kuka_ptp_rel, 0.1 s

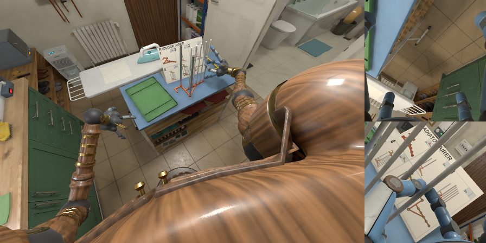R joints 45 48 -3 28 94 -84 -14, 831 -588 195, 77 64 0, 64 -77 0, 2, tips 0 -11 177, 140 0 162, 1 10 177, -140 0 163. L joints 69 29 -88 119 23 -94 29, 639 210 100, 38 -7 -92, -92 2 -38, 195, tips 0 110 179, 110 0 179, 0 -110 179, -110 0 179. Torso joints 490. Base. Camera 93 -27 856, 43 -20 -88, -42 -91 0

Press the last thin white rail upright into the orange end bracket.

R: PTP_REL {A1 -0.08, A2 0.86, A3 0.11, A4 -2.16, A5 0.06, A6 -0.07, A7 -1.28}
R: GRIP(0.0)
L: PTP_REL {A1 -0.10, A2 0.03, A3 0.07, A4 -0.07, A5 0.02, A6 0.01, A7 0.02}
